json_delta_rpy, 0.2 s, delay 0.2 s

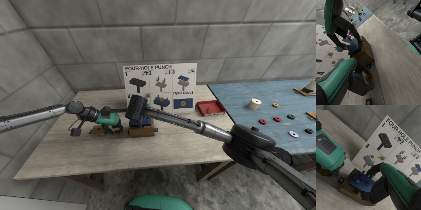R 451 121 105, 2 1 -100, 99 16 2, 45, tips 15 16 124, 24 76 125, 7 76 125, -10 43 56, -22 42 51. L 417 251 34, 0 0 -100, -34 94 0, 10, tips 15 -29 124, 16 -64 125, 7 -44 66, -10 -41 58, -21 -40 53. Base. Head 5 37. Camera 142 7 517, 71 6 -70, 8 -100 -1

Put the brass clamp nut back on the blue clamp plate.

{"right": {"grip": 0.54, "thumb": {"thumb_x": -0.1, "thumb_y": -6.0, "thumb_z": 0.2}, "index": {"index_x": 0.1, "index_y": 3.9, "index_z": 0.2}, "middle": {"middle_x": 0.1, "middle_y": 3.5, "middle_z": 0.4}}, "left": {"grip": 0.00}}
